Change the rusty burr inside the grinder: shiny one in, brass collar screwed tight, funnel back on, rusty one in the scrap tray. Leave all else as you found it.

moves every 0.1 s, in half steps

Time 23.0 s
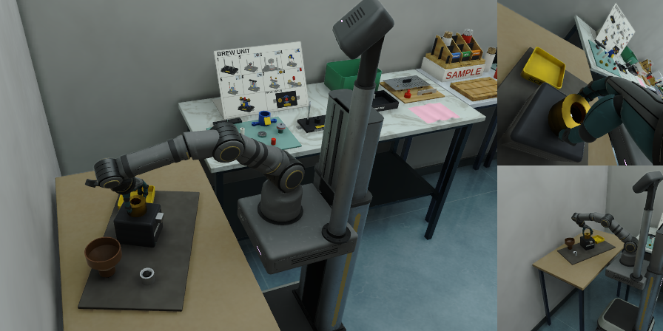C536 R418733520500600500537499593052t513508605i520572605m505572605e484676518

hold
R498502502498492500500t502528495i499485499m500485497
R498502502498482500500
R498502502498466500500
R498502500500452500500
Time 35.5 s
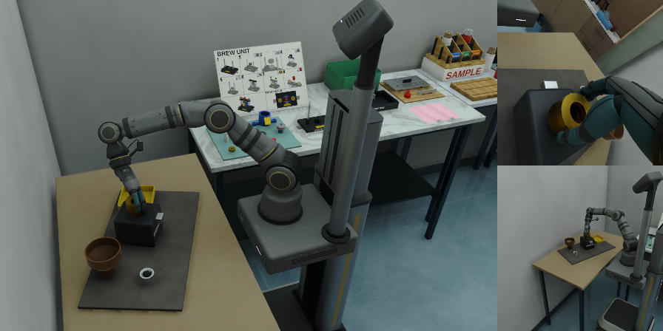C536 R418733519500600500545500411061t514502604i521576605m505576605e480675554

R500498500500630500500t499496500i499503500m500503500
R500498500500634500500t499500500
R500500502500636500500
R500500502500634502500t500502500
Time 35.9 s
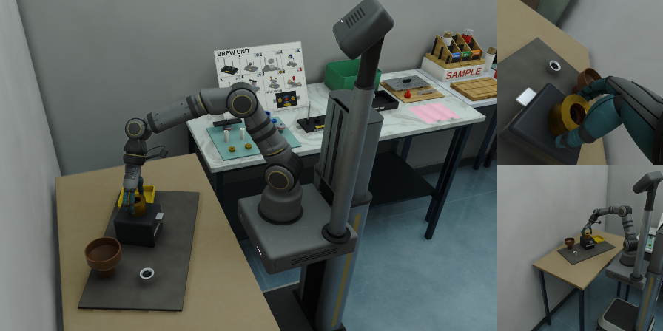C536 R418732519501600501469501405067t513499604i520579605m505579605e497661553

R500500502500632502500
R500500502500628502500
R500500500500614500500
R498498498500598502500
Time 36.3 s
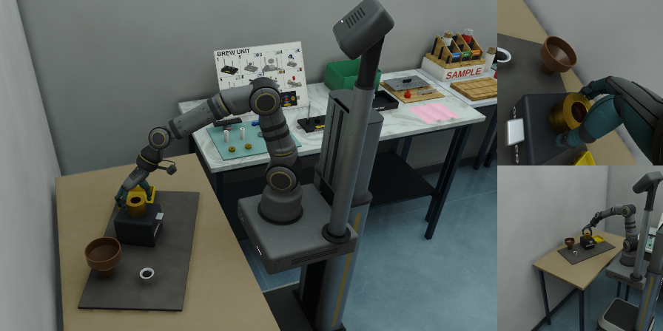C536 R418733520501600501412501453066t513500604i520579605m505579605e511655545

R498498498500586502500
R498498498500584502500e512498470
R498500500498588500500
R496498500500590500500
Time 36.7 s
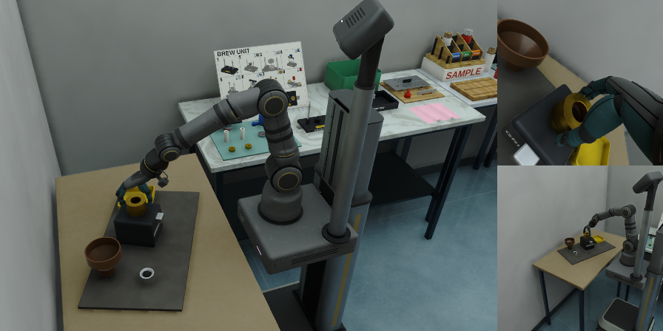C536 R418733520501600500400501496066t513500604i520579605m505579605e514654540

R496498502500600500500
R496498502502614502500
R496498500502628502500
R498500500502636502500
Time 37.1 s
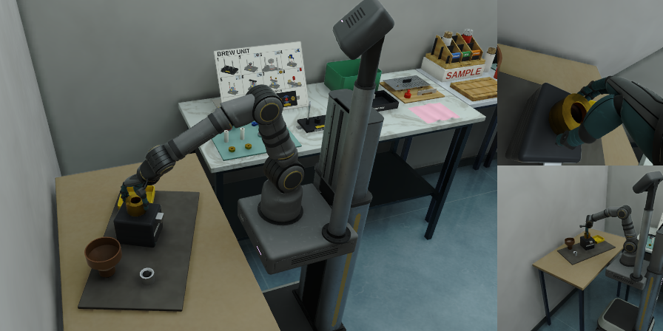C536 R418732520500600499421501561066t513500604i520579605m505579605e508657534

R498500500502636500500
R500502500500636500500
R500500502500636500500
R500502500500634500500
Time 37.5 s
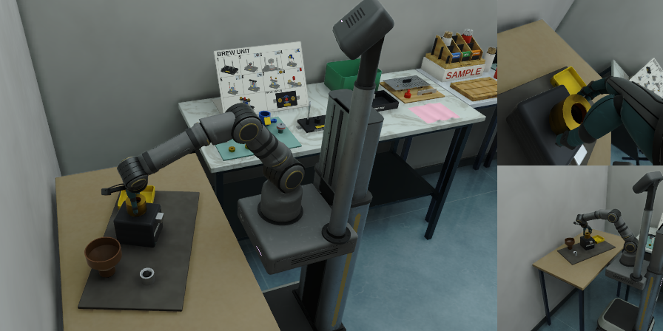C536 R418732520499600500490500600066t513500604i520579605m505579605e493666523

R502500500500606498500
R500500500500562498500
hold
hold
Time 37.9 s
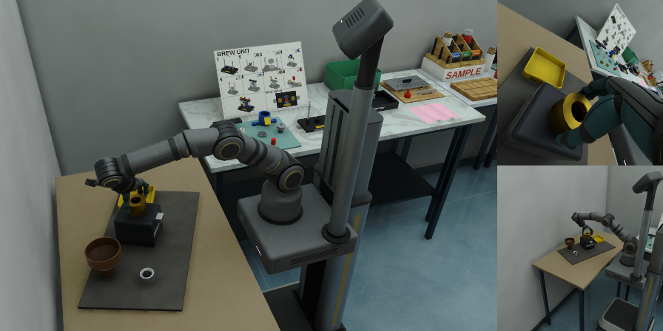C536 R418732519500600500537500593066t513500604i520579605m505579605e484676520

hold
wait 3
R500498504
hold
hold
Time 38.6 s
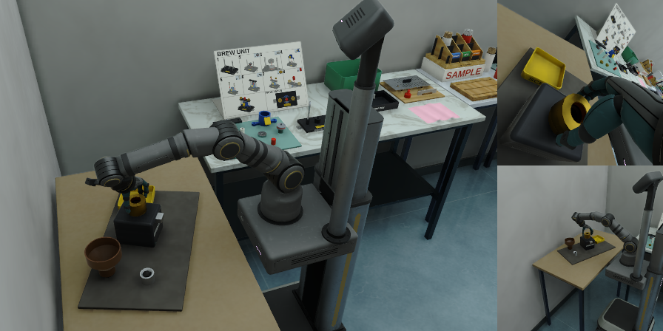C536 R418732520500600500537500593066t513500604i520579605m505579605e484676520

hold
Rt500501500m500499500
Rt500505500i500496500m500495500
hold
Rt500505500i500496500m500495500
Rt500505500i500496500m500495500
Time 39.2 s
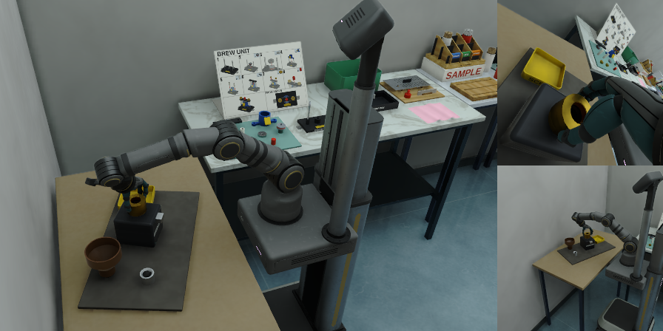C536 R418732520500600500537500593055t513505604i520573605m505573605e484676520

Rt500505500i500496500m500495500
Rt499500500i500496500m500501500
Rt500504500i500499500m500498500
Rt500513500i499496500m500494499
Rt501521498i499492500m500490498
Rt501522497i499490499m500489498
R500500502500492500500i499489499m500488498
R500500502500480500500
R500500500500456500500
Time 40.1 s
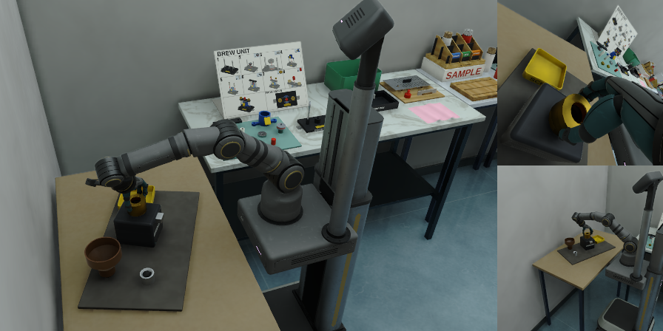C536 R418732520500600500533500594052t513507604i520572605m505572605e485675520

R500500500500430500500
R500500500500404500500
R500498502500388500500
R500498500500378500500
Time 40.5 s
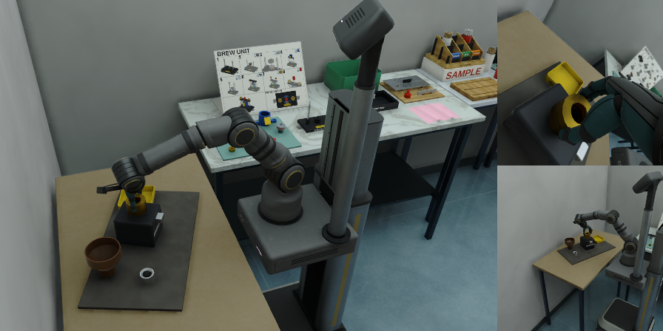C536 R418732520500600500484500599052t513507604i520571605m505572605e495665523

R500498502500374500500
R500500502500372500500
R500500502500372500500
R500500500500378500500
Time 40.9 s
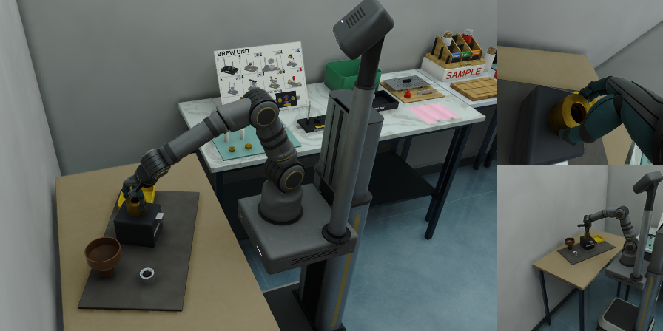C536 R418732520501600500421500561052t514507604i520571605m505572605e508657533

R500500500498388500500
R500500500498398500500
R498500502498406500500
R498500502500412500500
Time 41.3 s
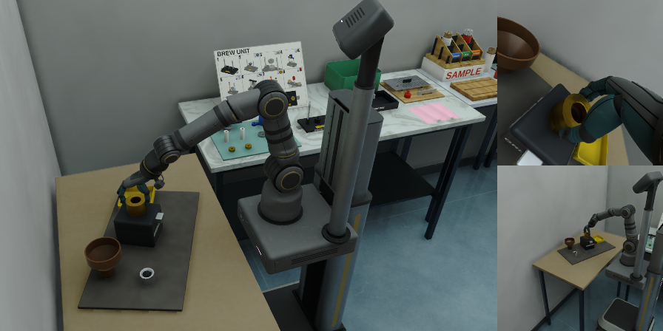C536 R418732520501600500400501501052t514508604i520572605m505572605e514654540

R498500502500414500500e486502528
R498500502498410500500
R498500502496402500500
R496500500496392498500e442520544
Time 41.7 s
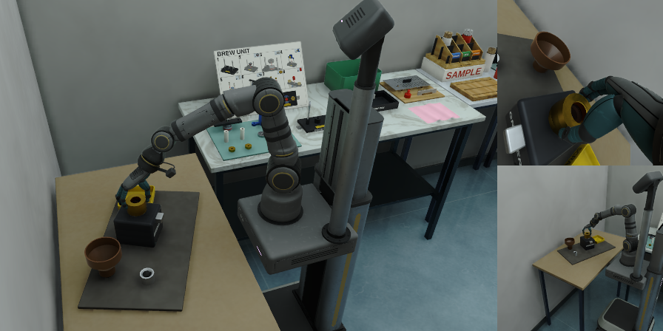C536 R418732520500600502410501457052t514508604i520572605m505572605e511655544

R496498500496382498500t498521497
R496498500496374498500
R498498500496372498500
R498498500498372498500
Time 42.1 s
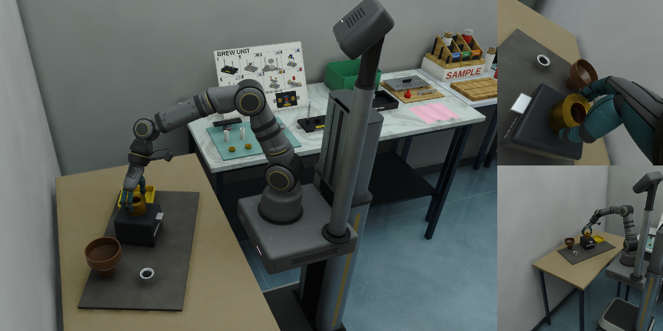C536 R418732520500600501459501409052t514508604i520572605m505572605e498661552

R498498500498372498500
R496498500498372498500
R498498500498372498500
R498496500500392498500
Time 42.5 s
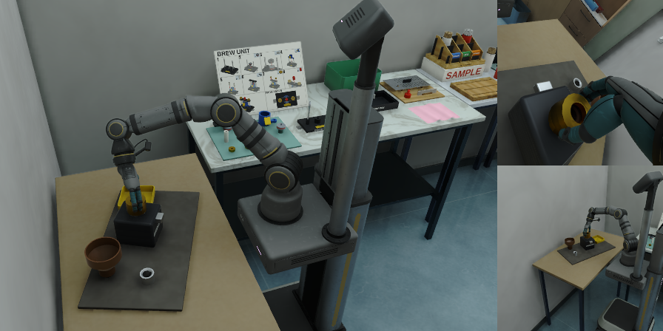C536 R418732520499600500541501409052t513508604i520572605m505572605e481674554

R498494500500422498500
R500494500500456498500
R500496502500480498500
hold
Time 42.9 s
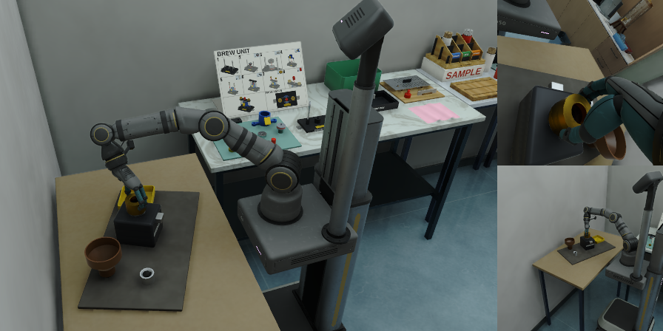C536 R418731520499600500571501429052t512508604i520572605m505572605e474682550

hold
R500498500
hold
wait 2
R500498498t502521497
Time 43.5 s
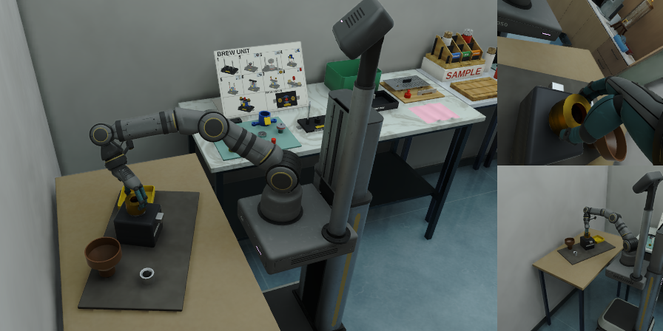C536 R418731520500600500571500430052t512508604i520572605m505572605e473682550

hold
hold
hold
R500482500
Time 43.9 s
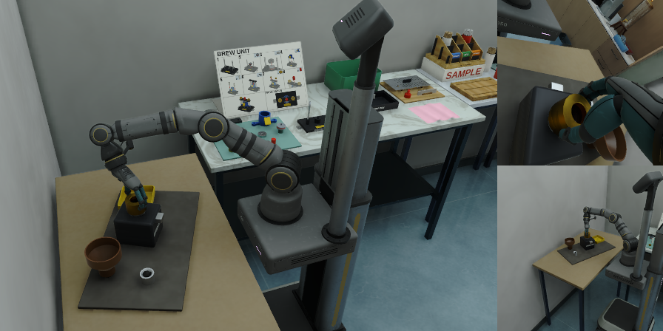C536 R418731520500600500571500430052t513508604i520572605m505572605e473682550

R502464502
R506448508500506500500
R512446518500512500500
R522464532500526500500
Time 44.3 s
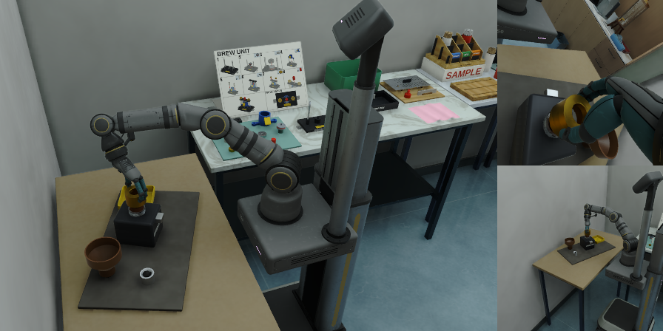C536 R419723521500600500568500427051t513508604i520571605m505572605e475680550

R530486546498536500500
R536506554500546500500
R538514558500548500500
R538516556500548500500
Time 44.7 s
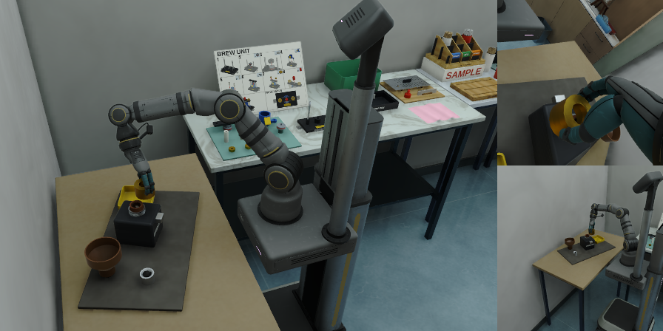C536 R425724530500600500547500412051t513508604i520571605m505572605e486670556

R536516556500548500500
R536516556500548500500
R536518556500548498500
R536522556500546498500
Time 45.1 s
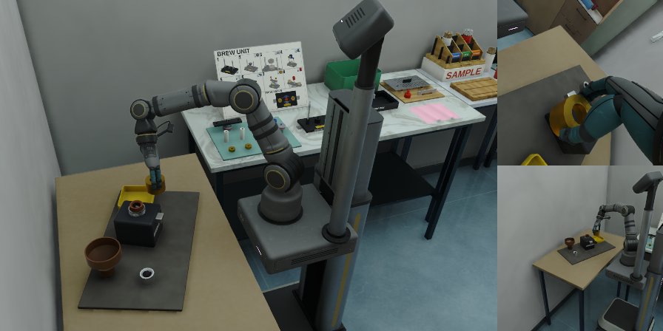C536 R431727540500600500520500402051t513508604i520571605m505572605e497662559

R536528556500546500500
R536534554500546500500
R536544554500548500500
R534560554500546500500
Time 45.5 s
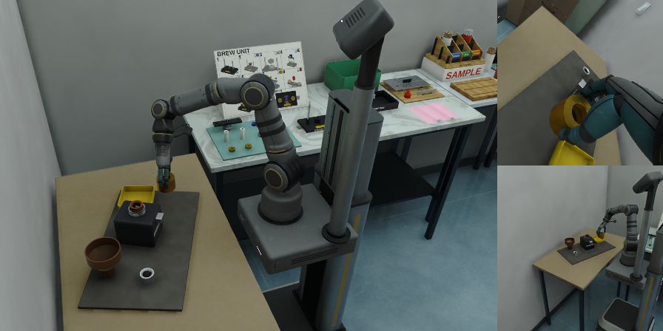C536 R437733549500600500492500400051t513508604i520571605m505572605e506658558

R532578554500544500500
R528594546500536500500
R522602534500528498500
R514594520502516500500
